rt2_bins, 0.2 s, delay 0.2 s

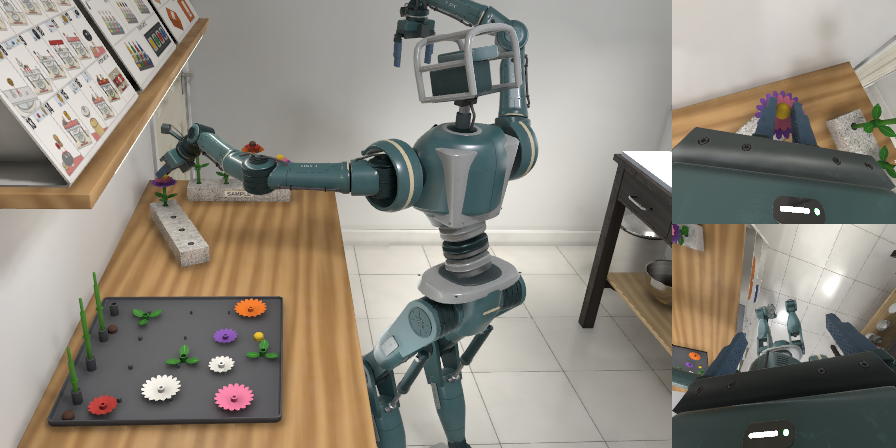R 395 -133 485, 0 0 -100, 0 -100 0, 110. L 666 575 160, 63 35 -69, 49 -87 0, 21. Base. Camera -1088 1168 899, 73 -51 -45, -56 -83 4

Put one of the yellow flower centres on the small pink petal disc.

0 128 128 128 128 128 128 0 128 128 128 128 129 128 180 128 128 128
